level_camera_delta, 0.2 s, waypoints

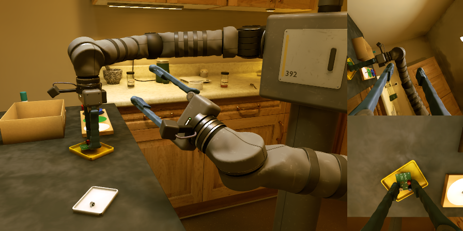R -237 311 731, 0 100 -1, -48 0 88, 33. L -52 111 556, -66 -35 66, 52 -85 7, 62. Camera 345, 0 30 95, 100 -1 0

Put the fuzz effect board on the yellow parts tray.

R500511500500501499492 L500500500
